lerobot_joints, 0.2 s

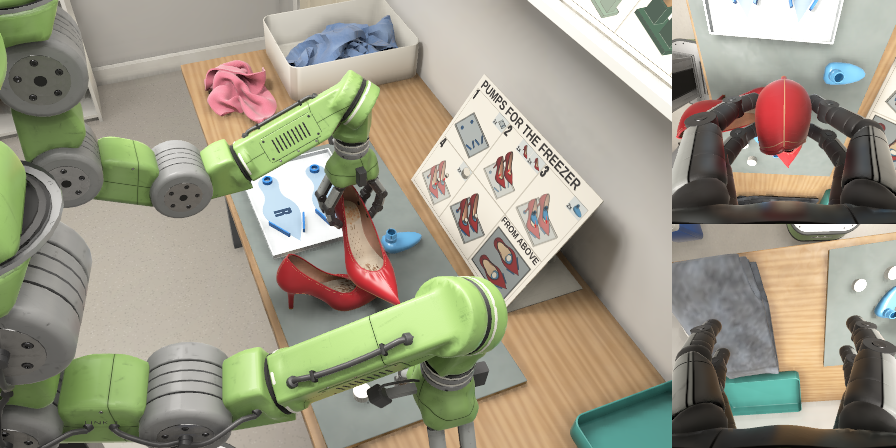R joints 8 -19 84 52 111 158 13, 480 -253 255, 0 0 -100, 0 100 0, 126, tips 18 -74 147, 18 74 147, -18 74 147, -18 -74 147. L joints 5 -6 56 62 123 145 -55, 512 234 179, 0 -1 -100, 99 14 0, 46, tips 19 30 146, 18 -31 146, -18 -32 146, -18 32 146. Torso joints 816. Base. Camera 262 -594 1041, 18 67 -72, 97 -26 0
{"right_j1.pos": 8.1, "right_j2.pos": -18.9, "right_j3.pos": 83.6, "right_j4.pos": 51.8, "right_j5.pos": 111.0, "right_j6.pos": 158.3, "right_j7.pos": 12.9, "right_grip.pos": 100, "right_thumb_x.pos": 18.4, "right_thumb_y.pos": -73.8, "right_thumb_z.pos": 146.7, "right_index_x.pos": 18.4, "right_index_y.pos": 73.7, "right_index_z.pos": 146.7, "right_middle_x.pos": -18.4, "right_middle_y.pos": 73.7, "right_middle_z.pos": 146.7, "right_ring_x.pos": -18.4, "right_ring_y.pos": -73.7, "right_ring_z.pos": 146.7, "left_j1.pos": 5.1, "left_j2.pos": -6.1, "left_j3.pos": 55.8, "left_j4.pos": 62.0, "left_j5.pos": 122.8, "left_j6.pos": 145.2, "left_j7.pos": -54.6, "left_grip.pos": 36, "left_thumb_x.pos": 18.6, "left_thumb_y.pos": 30.5, "left_thumb_z.pos": 145.5, "left_index_x.pos": 18.4, "left_index_y.pos": -31.2, "left_index_z.pos": 145.6, "left_middle_x.pos": -18.4, "left_middle_y.pos": -32.2, "left_middle_z.pos": 145.7, "left_ring_x.pos": -18.4, "left_ring_y.pos": 32.2, "left_ring_z.pos": 145.8, "t1.pos": 815.9, "forward.pos": 0.0, "left.pos": 0.0, "turn_left.pos": 0.0}

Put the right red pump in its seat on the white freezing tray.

{"right_j1.pos": 8.1, "right_j2.pos": -19.1, "right_j3.pos": 83.7, "right_j4.pos": 51.9, "right_j5.pos": 111.0, "right_j6.pos": 158.3, "right_j7.pos": 12.9, "right_grip.pos": 100, "right_thumb_x.pos": 18.4, "right_thumb_y.pos": -73.8, "right_thumb_z.pos": 146.7, "right_index_x.pos": 18.4, "right_index_y.pos": 73.6, "right_index_z.pos": 146.7, "right_middle_x.pos": -18.4, "right_middle_y.pos": 73.6, "right_middle_z.pos": 146.7, "right_ring_x.pos": -18.4, "right_ring_y.pos": -73.6, "right_ring_z.pos": 146.7, "left_j1.pos": 13.8, "left_j2.pos": -10.5, "left_j3.pos": 58.8, "left_j4.pos": 63.0, "left_j5.pos": 123.2, "left_j6.pos": 144.7, "left_j7.pos": -63.1, "left_grip.pos": 24, "left_thumb_x.pos": 18.4, "left_thumb_y.pos": 4.0, "left_thumb_z.pos": 136.1, "left_index_x.pos": 18.4, "left_index_y.pos": 7.2, "left_index_z.pos": 129.9, "left_middle_x.pos": -18.4, "left_middle_y.pos": 7.8, "left_middle_z.pos": 129.7, "left_ring_x.pos": -18.4, "left_ring_y.pos": -8.0, "left_ring_z.pos": 129.2, "t1.pos": 816.0, "forward.pos": 0.0, "left.pos": 0.0, "turn_left.pos": 0.0}
